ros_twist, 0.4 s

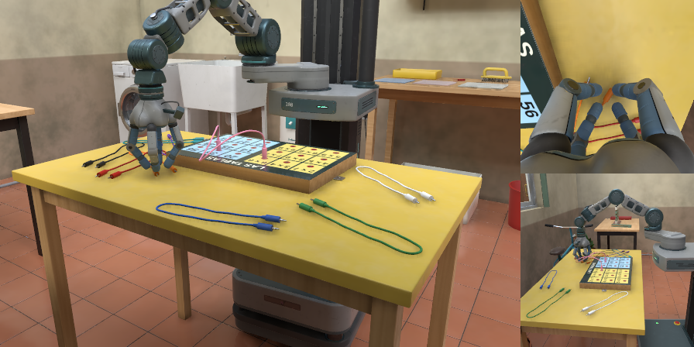R 634 -176 34, 0 0 -100, 56 -83 0, 31, tips 0 -25 157, 25 0 157, 0 25 157, -25 0 157. Base. Camera 1471 548 349, -85 -44 -31, -46 89 -1

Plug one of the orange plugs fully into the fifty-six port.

twist: {linear: {x: 0.000, y: 0.001, z: -0.029}, angular: {x: 0.00, y: 0.00, z: 0.00}}
gripper: {position: 0.032}
thumb: {thumb_x: 0.000, thumb_y: 0.000, thumb_z: 0.000}
index: {index_x: 0.000, index_y: 0.000, index_z: 0.000}
middle: {middle_x: 0.000, middle_y: 0.000, middle_z: 0.000}
ring: {ring_x: 0.000, ring_y: 0.000, ring_z: 0.000}
cmd_vel: {linear: {x: 0.000, y: 0.000}, angular: {z: 0.000}}
